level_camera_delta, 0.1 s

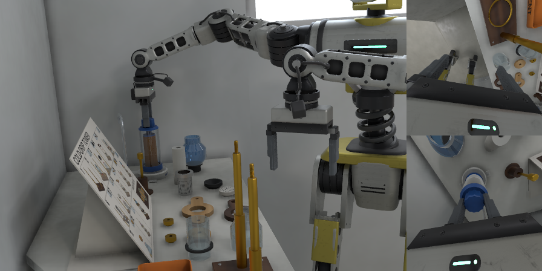R -206 356 1661, 0 100 0, -7 0 -100, 41. L 179 319 978, 0 100 0, -89 0 46, 110. Base. Camera 1307, -2 24 97, 100 6 0

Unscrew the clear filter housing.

R501499499500445500490 L500500500 B500500500
